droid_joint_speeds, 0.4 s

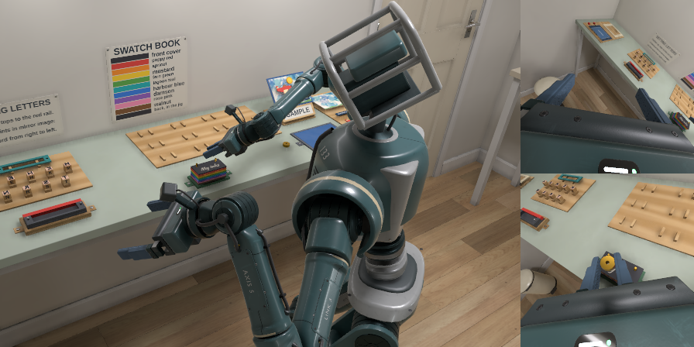R joints 101 53 -116 126 -151 61 91, 519 -185 110, 79 7 -61, 9 -100 0, 25. L joints -15 62 66 136 77 -86 -149, 367 429 315, 88 0 -48, 9 -98 17, 110. Torso joints 375. Base. Camera -64 1063 934, 26 -80 -54, -93 -36 7

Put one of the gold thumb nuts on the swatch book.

[-0.13, -0.03, -0.01, -0.06, -0.15, -0.03, 0.06, 0.89, 0.00, 0.00, 0.00, 0.00, 0.00, 0.00, 0.00, 0.00, 0.000, -0.001, 0.000, 0.000]
